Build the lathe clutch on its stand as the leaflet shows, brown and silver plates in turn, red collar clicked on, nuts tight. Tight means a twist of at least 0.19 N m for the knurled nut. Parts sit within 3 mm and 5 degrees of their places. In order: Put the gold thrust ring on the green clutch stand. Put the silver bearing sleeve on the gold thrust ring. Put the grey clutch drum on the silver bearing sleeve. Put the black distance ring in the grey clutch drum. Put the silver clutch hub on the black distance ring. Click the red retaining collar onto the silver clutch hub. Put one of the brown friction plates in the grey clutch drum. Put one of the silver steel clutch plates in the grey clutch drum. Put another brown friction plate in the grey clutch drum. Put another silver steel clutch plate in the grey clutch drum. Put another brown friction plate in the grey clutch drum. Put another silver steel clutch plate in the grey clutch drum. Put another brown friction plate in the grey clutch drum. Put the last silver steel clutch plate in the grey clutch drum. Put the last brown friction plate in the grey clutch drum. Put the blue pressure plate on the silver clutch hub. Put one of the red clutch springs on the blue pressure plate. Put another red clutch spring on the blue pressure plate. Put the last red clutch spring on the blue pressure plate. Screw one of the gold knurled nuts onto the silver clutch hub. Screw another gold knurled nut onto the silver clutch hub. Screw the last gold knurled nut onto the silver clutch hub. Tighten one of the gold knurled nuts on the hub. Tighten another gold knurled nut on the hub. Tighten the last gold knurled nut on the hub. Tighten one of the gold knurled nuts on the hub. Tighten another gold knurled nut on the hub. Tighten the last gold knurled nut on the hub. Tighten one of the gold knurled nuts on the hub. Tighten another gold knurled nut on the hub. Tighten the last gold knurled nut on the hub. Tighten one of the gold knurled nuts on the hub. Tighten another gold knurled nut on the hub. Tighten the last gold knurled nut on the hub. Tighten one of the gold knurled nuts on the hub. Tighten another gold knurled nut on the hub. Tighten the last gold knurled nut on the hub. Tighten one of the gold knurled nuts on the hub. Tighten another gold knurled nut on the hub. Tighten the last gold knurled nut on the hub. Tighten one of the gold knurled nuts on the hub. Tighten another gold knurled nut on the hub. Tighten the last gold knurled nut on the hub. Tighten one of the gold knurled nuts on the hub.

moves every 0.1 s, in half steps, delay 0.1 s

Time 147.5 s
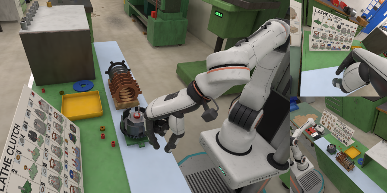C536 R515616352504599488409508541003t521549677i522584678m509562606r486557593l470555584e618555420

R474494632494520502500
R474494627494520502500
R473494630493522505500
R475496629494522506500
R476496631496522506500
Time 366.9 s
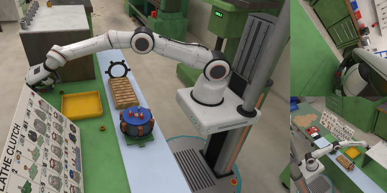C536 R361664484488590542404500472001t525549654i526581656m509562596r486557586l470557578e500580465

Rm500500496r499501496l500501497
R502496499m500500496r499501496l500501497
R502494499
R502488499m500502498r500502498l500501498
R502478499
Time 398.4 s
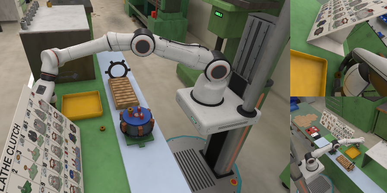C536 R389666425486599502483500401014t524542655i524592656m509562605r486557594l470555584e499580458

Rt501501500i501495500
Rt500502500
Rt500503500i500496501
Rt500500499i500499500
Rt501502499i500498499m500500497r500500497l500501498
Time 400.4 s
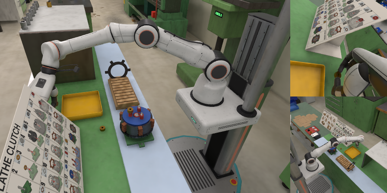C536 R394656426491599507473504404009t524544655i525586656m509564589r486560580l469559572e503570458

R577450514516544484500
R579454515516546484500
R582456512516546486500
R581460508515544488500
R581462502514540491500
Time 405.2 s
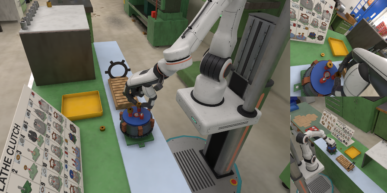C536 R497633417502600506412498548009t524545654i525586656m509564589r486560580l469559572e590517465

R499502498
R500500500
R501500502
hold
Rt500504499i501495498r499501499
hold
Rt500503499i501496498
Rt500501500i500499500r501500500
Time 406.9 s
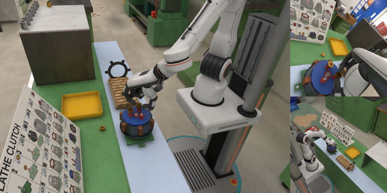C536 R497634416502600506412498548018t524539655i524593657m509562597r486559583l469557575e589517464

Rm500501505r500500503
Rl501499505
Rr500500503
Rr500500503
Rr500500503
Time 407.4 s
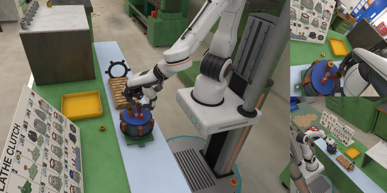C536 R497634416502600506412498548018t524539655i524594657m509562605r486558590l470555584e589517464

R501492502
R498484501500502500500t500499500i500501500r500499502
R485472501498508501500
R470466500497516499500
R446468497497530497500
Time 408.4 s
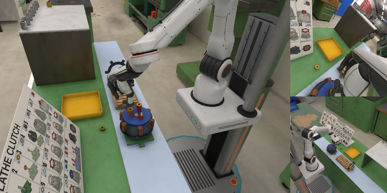C536 R476628414506600499441504581019t524538655i524595657m509562605r486557594l470555584e570519448

R432586494502552506500
R441594495503548508500
R456590496503536508500
R474574498502524506500
R489548499499512504500
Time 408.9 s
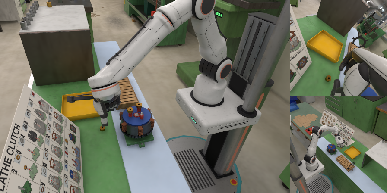C536 R458651412501600500484500599019t524538655i524595657m509562605r486557594l470555584e541534430

R496524501
R501508502
hold
R503498501500500500500
hold
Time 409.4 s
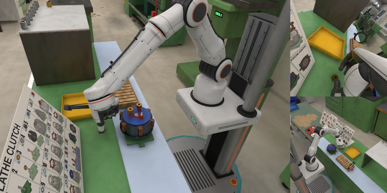C536 R456659412500600500489500599019t524538655i524595657m509562605r486557594l470555584e537538427

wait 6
R501500502
R503504501
R503508501
R503508501
R501508502
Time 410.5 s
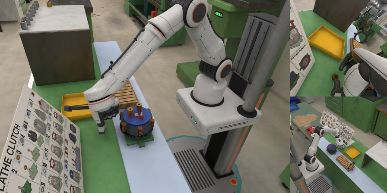C536 R457660412500600500489500599019t524538655i524595657m509562605r486557594l470555584e536538427

R501510502
R501510502
R503508501
R503508501
R501508502
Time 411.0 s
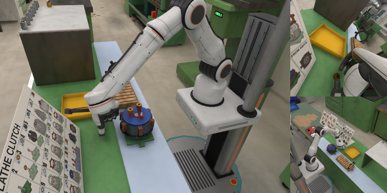C536 R457663412500600500490500599019t524538655i524595657m509562605r486557594l470555584e535540426

R501508502
R501508502
R501508502
R501508502
R503508501
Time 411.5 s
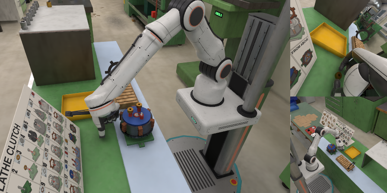C536 R456666412500600500490500599019t524538655i524595657m509562605r486557594l470555584e534541425

R501498502
hold
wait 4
Rt501501500
R503498503t500506500i500495500
hold
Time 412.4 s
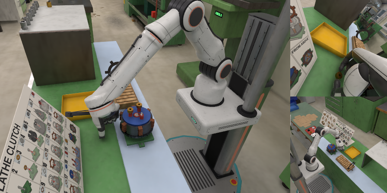C536 R456666412500600500490500599019t524538655i524595656m509562605r486557594l470555584e534541425

Rt500504500i500495500
Ri501495500
Ri501495500
Rt501502500i501495500
R501500502t501499500i500499500
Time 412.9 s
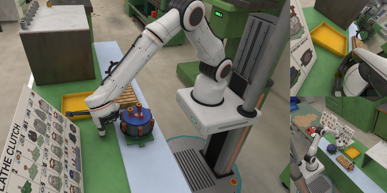C536 R457666412500600500490500599010t524544655i525587657m509562605r486557594l470555584e534541425

Rt501501499i500498499m500500498r500501498l500500499
R502502499t500503498i500497498m500499495r500500496l501501496
Rr500500496
R501500502t500505499i501496499m500500495r500500496l501501496
Rm500500495r500500496l501501497
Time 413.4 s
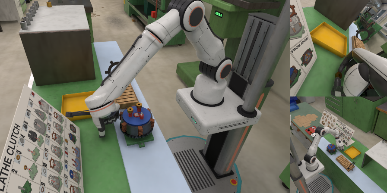C536 R457666412500600500490500599008t524544654i525586656m509561601r486557590l470556581e534541425

R501502502r500500496l501501497
Ri500496499m500500496r500501496l500501497
Rm500500496r499501496l500501497
R503500501
Rm500501496r499501496l500501497
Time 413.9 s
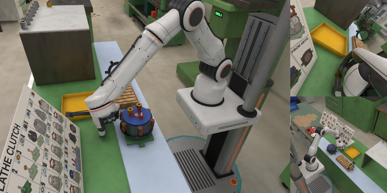C536 R456666412500600500490500599008t524544654i525585656m509562594r486558584l470558576e534541425

hold
hold
R501496502m500502498r500502499
R503494501
R503486503
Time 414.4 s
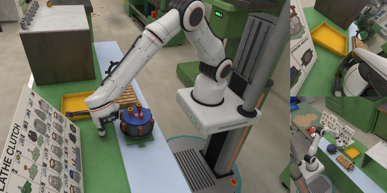C536 R456666412500600500489500599009t524544654i525586657m509563590r486559580l469559573e534541425

R501474504r500502499l500500499
R499454503
R498436501
R501414502
R504398501500502500500
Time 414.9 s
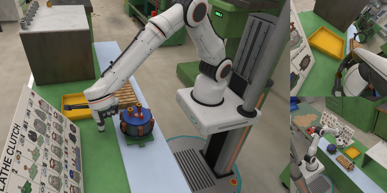C536 R456657412500600500489500599009t524544654i525586657m509564589r486561579l469559572e537537428

R518394498500510500500
R540404493500518500500
R568424487500532500500
R592438483499544498500
R605458480499552498500
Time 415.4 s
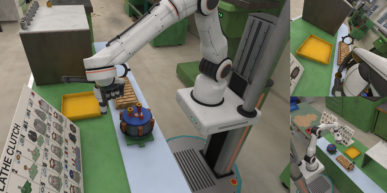C536 R465631410498600499504501600009t524544654i525586657m509564589r486561579l469559572e548529433

R613474478501556497500
R609492477502552495500
R597504481501546496500
R574516487501534496500
R546522493501522496500
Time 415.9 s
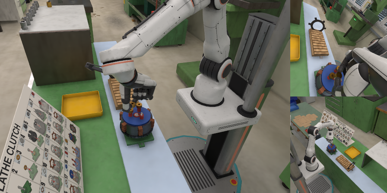C536 R494625404498600500550501587009t524544654i525586657m509564589r486561579l469559572e556525435

R524522496501512496500
R509518501
hold
R501502504
hold
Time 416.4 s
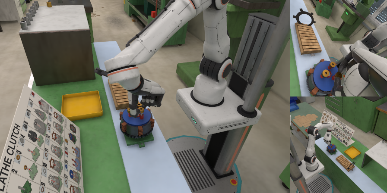C536 R500630403499600501558500581009t524544654i525586657m509564589r486561579l469559572e556525434

hold
R501504502500502500500
R501510502500504500500
R501510502
R500508500
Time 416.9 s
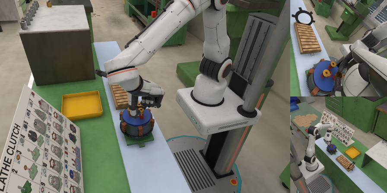C536 R500631403500600501560499580009t524544654i525586657m509564589r486561579l469559572e555526434

R500504500
R503502501
R505502502
R504502505
R502502506
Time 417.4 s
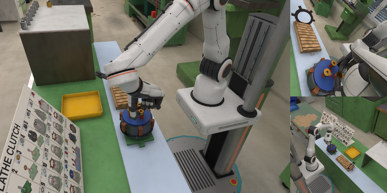C536 R500633403500600501560500580009t524544654i525585656m509564589r486561579l469559572e555526434

R499504504
R499504503
R499504503
R501506502
R503506503
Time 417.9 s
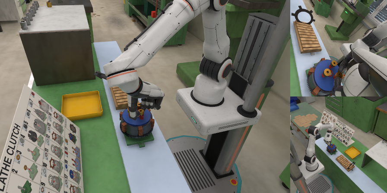C536 R500633403500600501560500580009t524544654i525585656m509564589r486561579l469559572e555526434

R503506503
hold
hold
R501498502
hold
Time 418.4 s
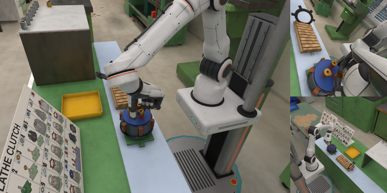C536 R500633403500600501560500580009t524544654i525585656m509564589r486561579l469559572e555526434

hold
hold
R501498502
hold
hold
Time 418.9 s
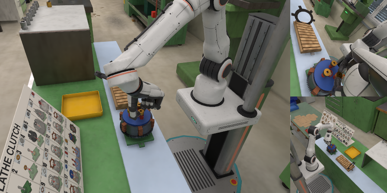C536 R500633403500600501560500580009t524544654i525585656m509564589r486561579l469559572e555526434

hold
Rt500503499i500497499
R501504504t500501500i500499500
R501508504t500499500i500501500
Rt500499500i500502500
Rt500498500i500502500
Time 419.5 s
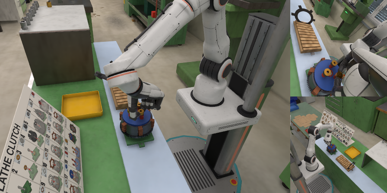C536 R500634403500600501560500580011t524543655i525586657m509564589r486561579l469559572e555526434

Rt500497500i499502500
R503500501t500494501i499507500m500499503r500499502l500499502
Rt500496500i499506500m500498509r500496505l501498505
Rt500499500m500497510r500495507l501498508
Rm500498510r500498508
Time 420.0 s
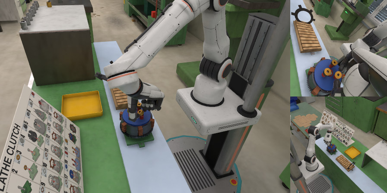C536 R500634403500600501560500580019t524538655i524594657m509562595r486558583l469557576e555526433

Rm500500508r500500506
Rt500501500r500500503l500500502
Rr500500503l500500502
Rr500500503l500500502
Rm499500501l501500502
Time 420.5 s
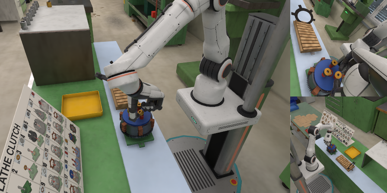C536 R500634403500600501560500580018t524539655i524594657m509562605r486557591l469557582e555526433

R501498504r500500502
R501492504l501499501
R501484502t500499500i500501500l500499501
R499474503499494498500l500499501
R499468504498484494500
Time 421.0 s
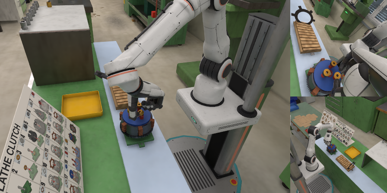C536 R500632403500600500559500581018t524539655i524595657m508562605r486557594l470556584e555526434

R499472504496472489500
R499480503494464483500
R497488503493456479500
R498496505493452479500
R498498505492450477500
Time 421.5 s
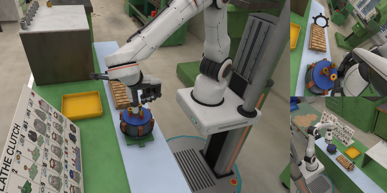C536 R500626403515599497529498596019t524538655i524595657m508562605r486557594l469555584e557525435

R497498503492448477500
R496498501493450479500
R498496501493450479500
R498496501492450477500
R499498503492450477500
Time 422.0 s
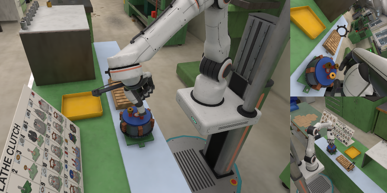C536 R500626404537593503481505598019t524538655i524595657m508562605r486557594l469555584e558525435

R498502501493452479500
R498506501492458484500
R501510502494470487500
R501514502497482492500
R501514502499490496500
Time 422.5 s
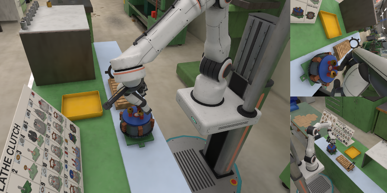C536 R500627404550586514447517583019t524538655i524595657m508562605r486557594l469555584e559524435

R501512502
hold
hold
hold
hold
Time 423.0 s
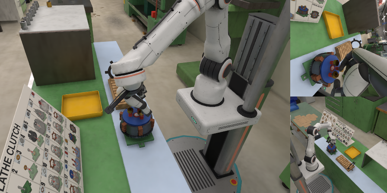C536 R500629404550585515445518582019t524538655i524595657m508562605r486557594l469555584e558525434

R503504501
R503510501
R501514502
R501512502
R501512504
R501512504
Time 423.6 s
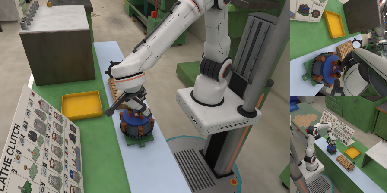C536 R500632404550585515445518582019t524538655i524595657m508562605r486557594l469555584e557525434

hold
hold
Rt500503500i500497500
Rt500506500i500494500
hold
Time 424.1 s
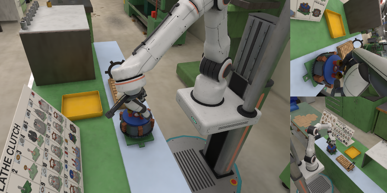C536 R500634404550585515445518582018t524539655i524595657m508562605r486557594l469555584e557525433

Ri501494500
Rt500496500i501494500
Ri501494499
Ri500494499
Rt501502499i500499499
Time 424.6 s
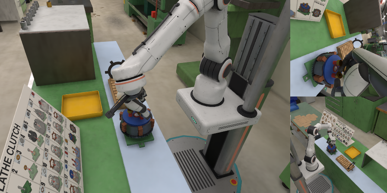C536 R500634404550585515445517582012t524540655i525586657m508561605r486557594l469555584e557525433

Rt501505499i500498499m500500499r500500499l501500499
Rt501507499i501496498m501500495r500500496l501501496
Rt500504499
Rt500504499m500500495r500500496l501501496
Rm500500496r500500496l501501497
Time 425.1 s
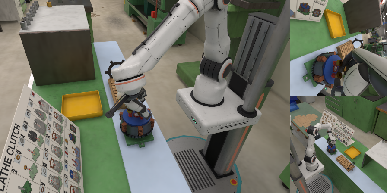C536 R500634404550585515445518582009t525543654i526584656m509562601r486557590l470556581e557525433

Ri500496498m500500496r500500496l500501497
Rm500500496r500501496l500501497
Ri501495498m500500496r499501496l500501497
R501496502m500500496r499501496l500501497
R501492502t501504498m500501496r499501497l500501497
